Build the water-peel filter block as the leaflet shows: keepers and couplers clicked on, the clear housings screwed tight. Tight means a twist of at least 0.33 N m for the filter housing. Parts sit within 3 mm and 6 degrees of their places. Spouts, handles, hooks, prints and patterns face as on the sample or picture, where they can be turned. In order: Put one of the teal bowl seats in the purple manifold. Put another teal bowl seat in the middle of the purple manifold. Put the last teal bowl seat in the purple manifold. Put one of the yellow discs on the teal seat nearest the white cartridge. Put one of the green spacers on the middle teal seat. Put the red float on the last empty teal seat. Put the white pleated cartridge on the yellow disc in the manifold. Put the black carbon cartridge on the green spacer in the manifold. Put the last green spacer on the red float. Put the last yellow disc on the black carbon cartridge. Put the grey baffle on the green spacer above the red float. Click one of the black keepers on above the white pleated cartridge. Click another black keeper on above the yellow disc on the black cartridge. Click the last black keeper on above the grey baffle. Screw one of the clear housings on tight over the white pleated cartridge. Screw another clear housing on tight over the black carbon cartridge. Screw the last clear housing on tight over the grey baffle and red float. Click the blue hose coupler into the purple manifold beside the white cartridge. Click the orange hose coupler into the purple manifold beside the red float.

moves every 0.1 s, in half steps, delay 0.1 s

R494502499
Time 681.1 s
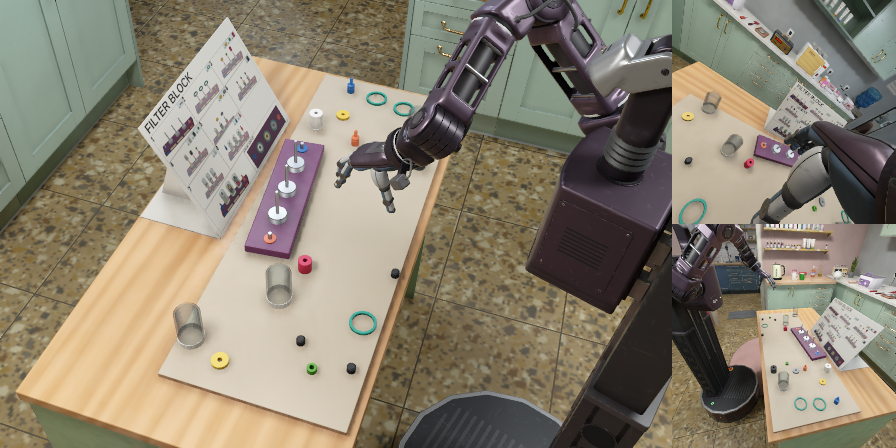C548 R519718459499600500418499558081t513490603i518589604m503590605r489590602l476588586e571648493

R494504501
R494508507499494498500
R497514520497484495500e525500561
R500524537496476493500e524518592
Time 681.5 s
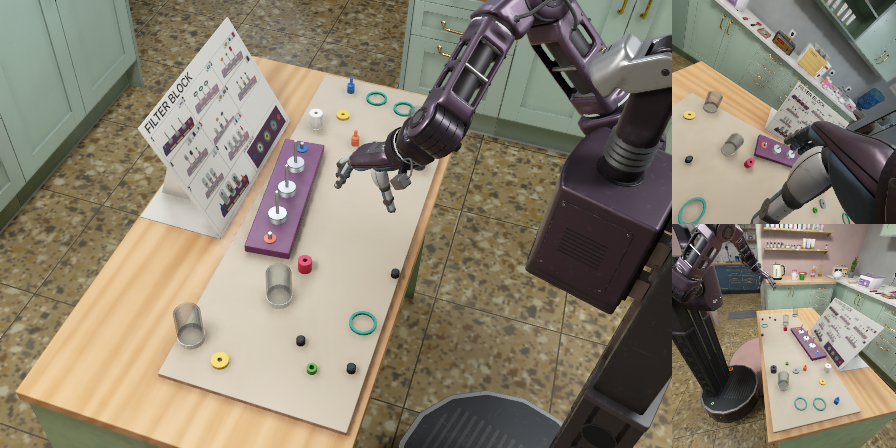C548 R519719460500600500416500555081t513490603i518589604m503590605r489590602l476588586e571648494

R503536550494470492500e527536615
R509550560494464492500e535558631
R518562566495460497500e548578640
R527572570494458499500e564596642
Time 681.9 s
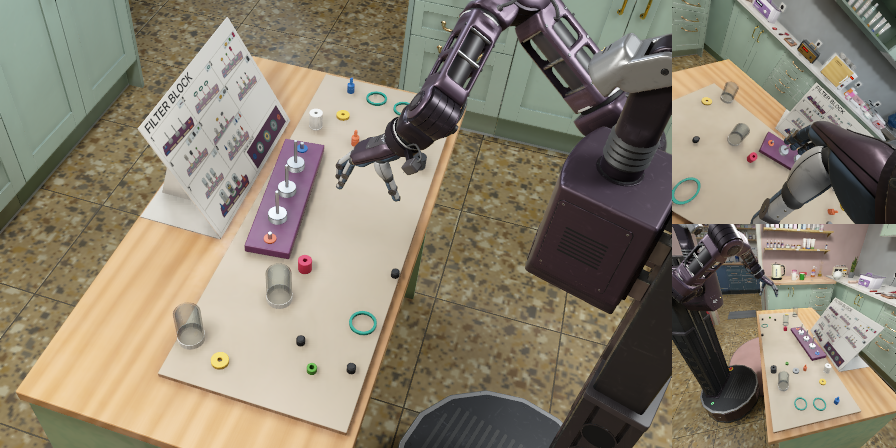C548 R522727471506600496406507533081t513490603i518589604m503590605r489590602l476588586e572659514

R538580568496458501500e580608633
R547584564499462504500e594614616
R552582557501468506500e609610599
R555574548503474507500e612598575
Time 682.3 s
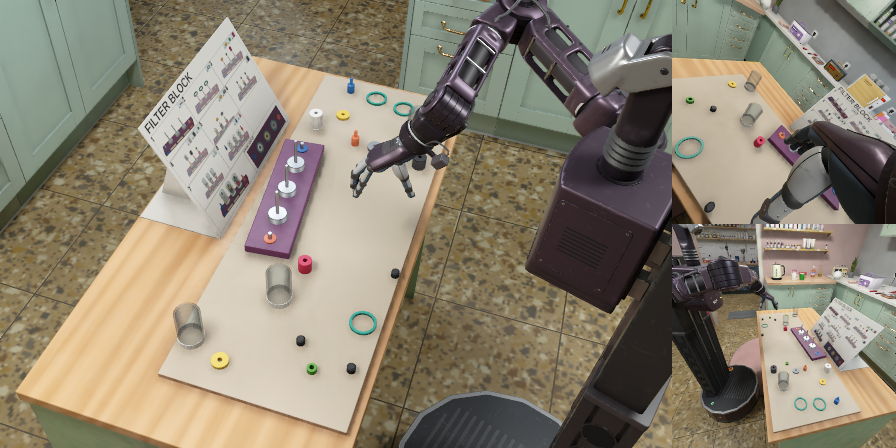C548 R531744486504600496400505504081t513490603i518589604m503590605r489590602l476588586e582683539

R553564537505480505500e610584556
R547552529505484503500e604562540
R532536520505488503500e588542528
R518522510e568524516
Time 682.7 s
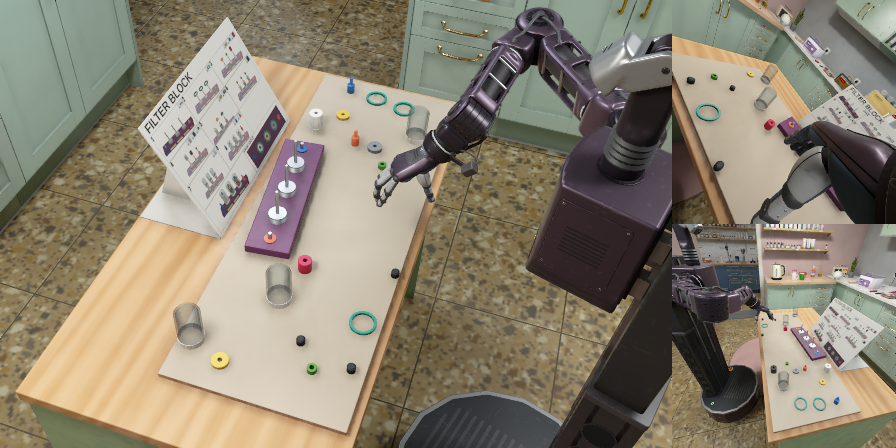C548 R543756494500600499401500490081t513490603i518589604m503590605r489590602l476588586e598701550

hold
hold
hold
hold
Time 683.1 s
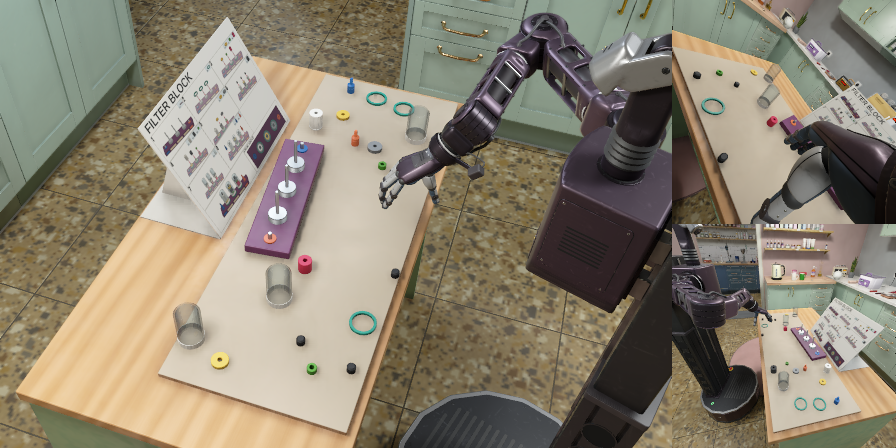C548 R544757494500600500401500488081t513490603i518589604m503590605r489590602l476588586e601704551

R496504501
R493506503
R491506502
hold
hold
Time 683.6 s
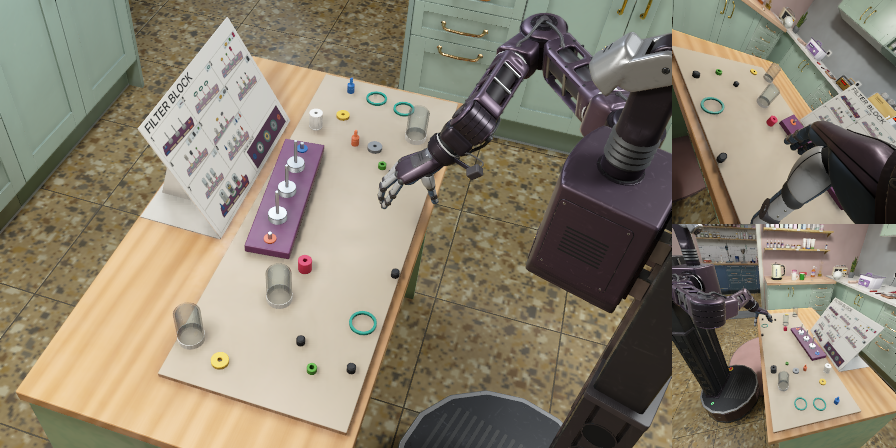C548 R544758494500600500401500488081t513490603i518589604m503590605r489590602l476588586e601705551

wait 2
Ri501500500r500489501l500497502
Rm501500500r500467495l501480506
Ri502500500m502500500r501448474l505453495
Rr502456458l506448471
Rr502477459l504466461
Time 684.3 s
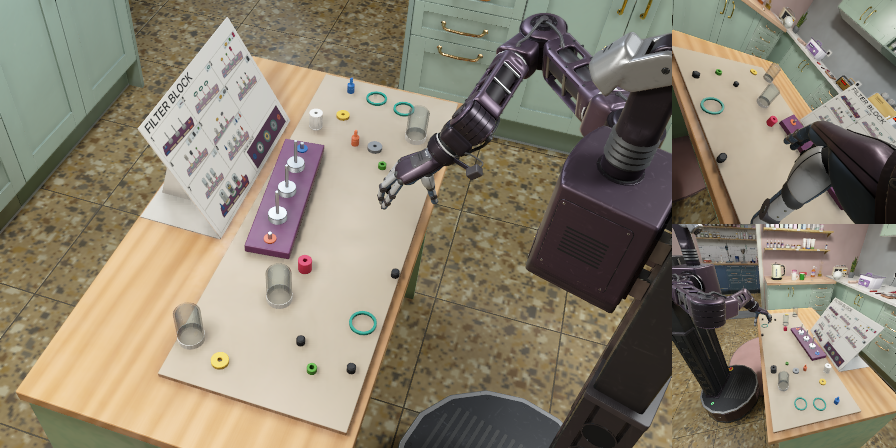C548 R544758494500600500401500488081t513490603i519589604m504590605r490556597l478566592e601705551

Rr500495477l501490471
Rr500500492l500502488
Rr500500498l500501496
Rl500501497 B500499504
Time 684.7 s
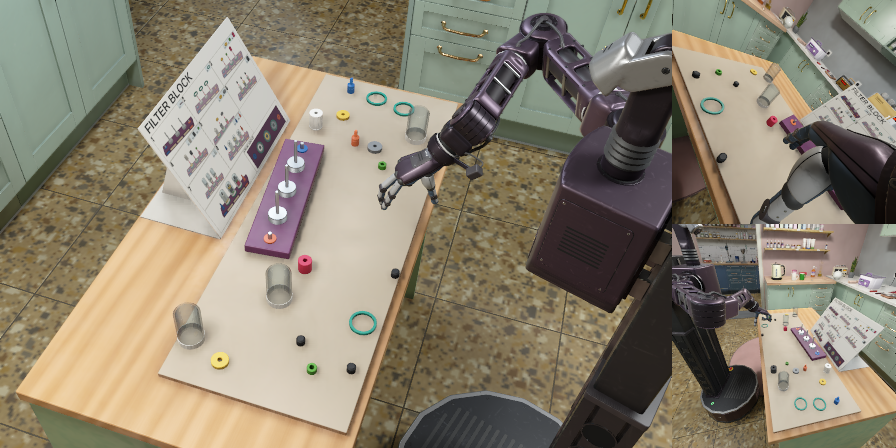C548 R544758494500600500401500488081t513489603i520589604m505590605r491533557l482532553e601705551

B500498513
B501496525
Rl501500499 B501494537
B502493547
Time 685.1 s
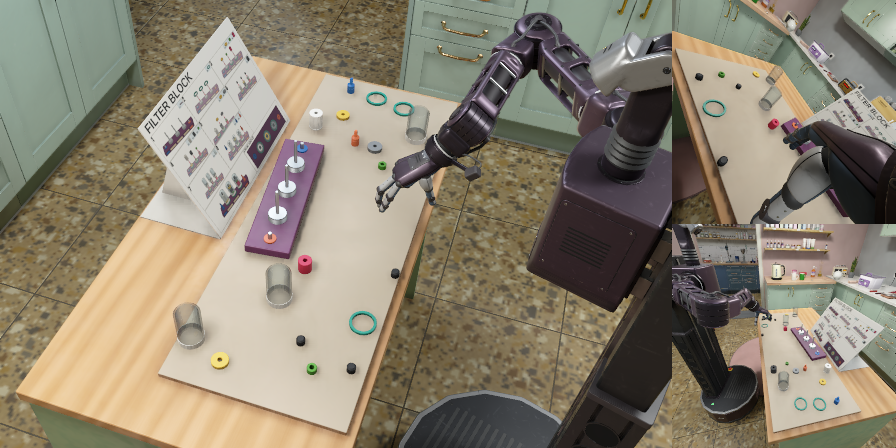C548 R542758492500600500401500484081t513489603i520589604m505590605r491533556l482533551e597705551

B502491556
B502490564
B502489569
B503489574
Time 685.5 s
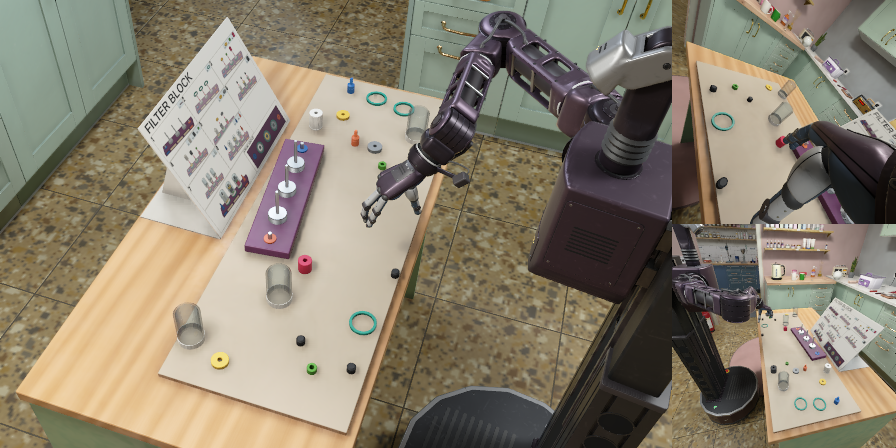C548 R535758483500600500405500468081t513489603i520589604m505590605r491533556l482533550e579705550

B503488575
B503488576
B503488574
B503489571
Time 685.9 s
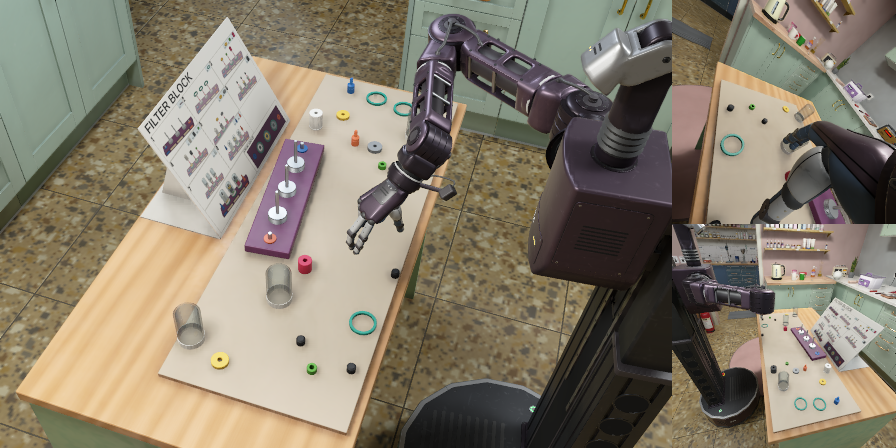C548 R527758469500600500415500447081t513489603i520589604m505590605r491533556l482533550e555705544

B502490566
B502491559
B502492550
B502494540
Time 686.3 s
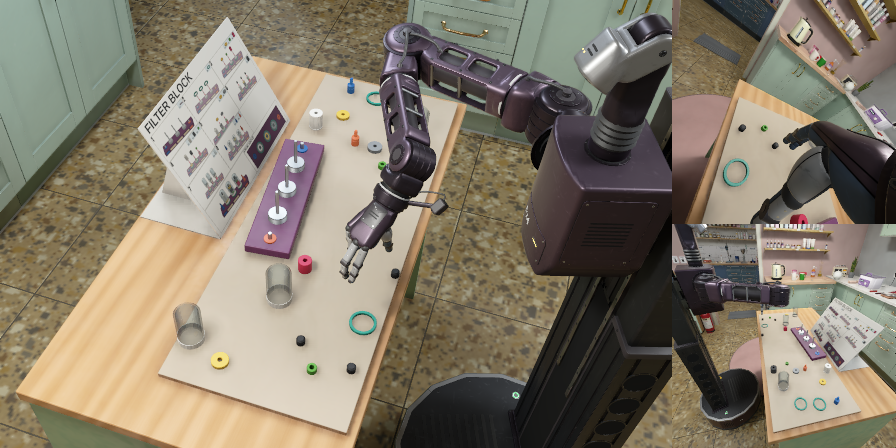C548 R523758455500600500428500431081t513489603i520589604m505590605r491533556l482533550e535705534

B501495529
B500497518
hold
hold
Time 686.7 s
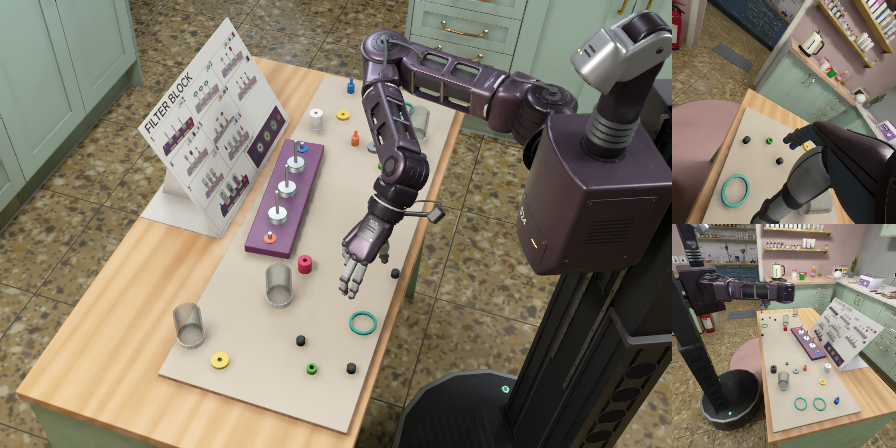C548 R522758448500600500435500424081t513489603i520589604m505590605r491533556l482533550e527705529

hold
hold
hold
hold
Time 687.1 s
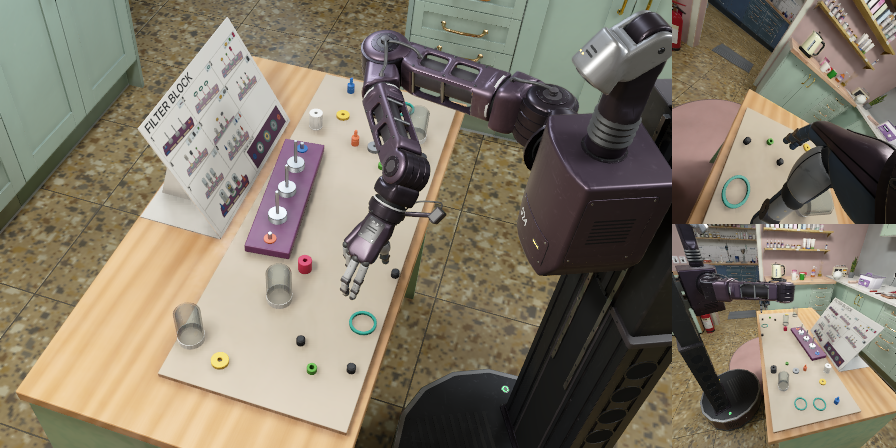C548 R522758448500600500435500424081t513489603i520589604m505590605r491533556l482533550e527705529

hold
R499516496t500506501i500492501m500493500
R499534496t500512501m500488500
R497552495t500508501m500488500
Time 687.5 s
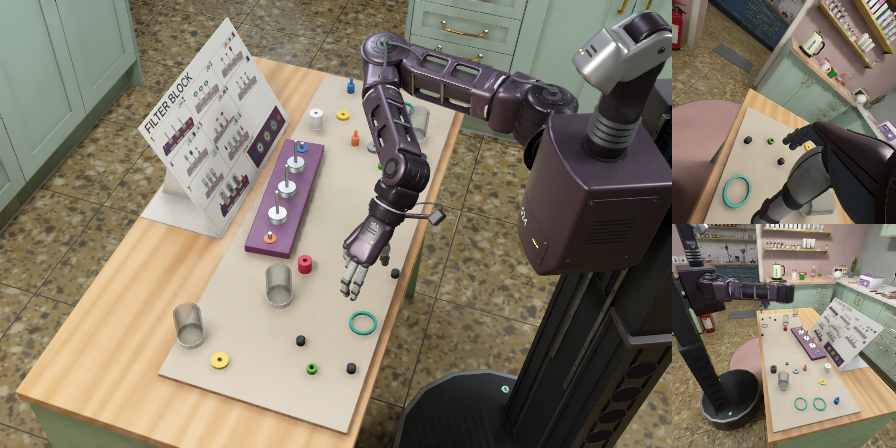C548 R523760448500600500434500424080t513493604i520584605m505586605r491533556l482533550e527705529

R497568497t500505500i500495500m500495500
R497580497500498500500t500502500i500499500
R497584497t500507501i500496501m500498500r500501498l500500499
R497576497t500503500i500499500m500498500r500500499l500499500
